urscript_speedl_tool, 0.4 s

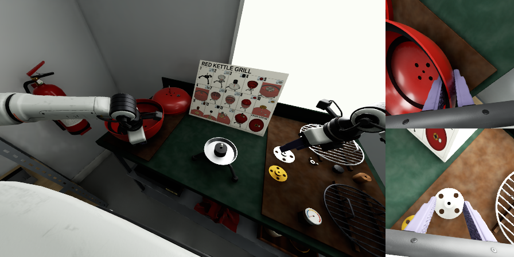R 406 436 312, -6 94 34, 99 1 16, 61. L -225 449 371, -15 93 35, 35 38 -86, 20. Base. Camera 501, 0 72 70, 100 0 0

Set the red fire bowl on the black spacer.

speedl(in_tool([0.000, 0.000, 0.000, 0.00, 0.00, 0.00]), a=5) # right
rq_move(134) # right
speedl(in_tool([0.078, -0.020, -0.125, 0.01, 0.31, 0.75]), a=5) # left
rq_move(255) # left
set_base([0.000, 0.000, 0.000])
